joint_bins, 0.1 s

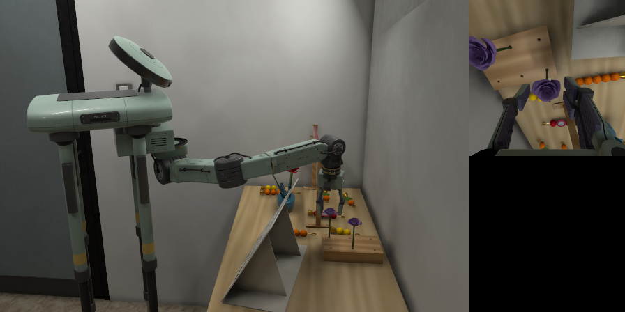R joints 73 101 -85 75 104 -93 -46, 739 -319 154, 7 8 -99, -77 64 0, 57. Torso joints 615. Base. Camera -28 -1615 802, 29 91 -29, 95 -31 -2

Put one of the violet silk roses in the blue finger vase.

128 127 128 129 127 129 129 121 128 128 128 128
